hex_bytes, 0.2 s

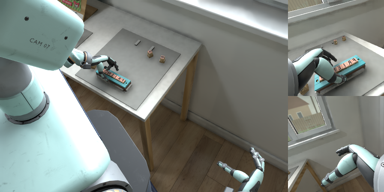R 216 669 223, -28 43 86, 94 -6 33, 81, tips 13 -10 103, 18 89 104, 3 90 105. L -184 789 634, 41 87 -29, -57 0 -82, 35, tips 12 -7 104, 13 -72 105, 5 -37 62. Base. Camera 832, -5 84 55, 100 6 0

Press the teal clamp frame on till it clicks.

8008008008008008000008008008008008008008008008007E17FA837800800800900800800800800800800800800800800800800
